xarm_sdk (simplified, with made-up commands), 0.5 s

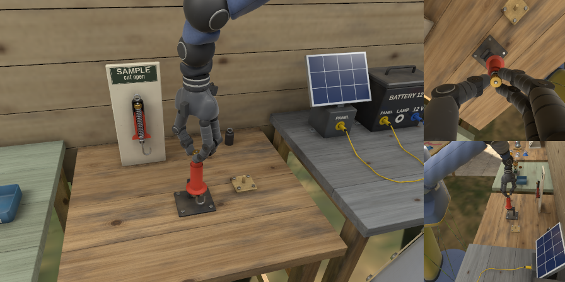R 647 58 213, 0 0 -100, -88 -47 0, 9, tips 0 -18 177, 15 15 178, -15 13 178. Base. Camera 60 318 678, 74 -38 -56, -44 -90 3
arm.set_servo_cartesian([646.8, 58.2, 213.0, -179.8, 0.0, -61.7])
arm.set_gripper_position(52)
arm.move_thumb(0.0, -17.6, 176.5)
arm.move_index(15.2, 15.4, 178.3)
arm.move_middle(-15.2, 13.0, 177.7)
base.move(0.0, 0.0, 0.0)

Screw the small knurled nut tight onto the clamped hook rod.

arm.set_servo_cartesian([646.9, 54.8, 212.7, -179.9, 0.2, -119.0])
arm.set_gripper_position(0)
arm.move_thumb(0.0, -9.7, 173.3)
arm.move_index(15.2, 7.8, 175.5)
arm.move_middle(-15.2, 7.8, 175.8)
